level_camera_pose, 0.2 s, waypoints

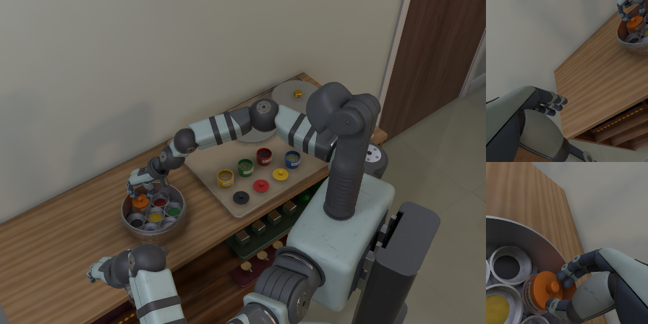R -304 1243 1014, -7 100 0, -99 -7 14, 25, tips 12 19 105, 21 56 105, 5 57 105, -9 34 52. L -285 1069 615, 0 100 -1, 82 -1 -58, 81, tips 13 10 103, 18 -89 104, 3 -89 105, -11 -90 102. Base. Camera 1310, 0 73 68, 100 0 0
R424811504493600500401493514025t500500500i500500500m500500500r500500500 L429767404500600499582499442081t500500500i500500500m500500500r500500500 B500500500

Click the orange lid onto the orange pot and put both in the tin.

R427804504493600500401493512030t501500500i499503500m500505500r500500503
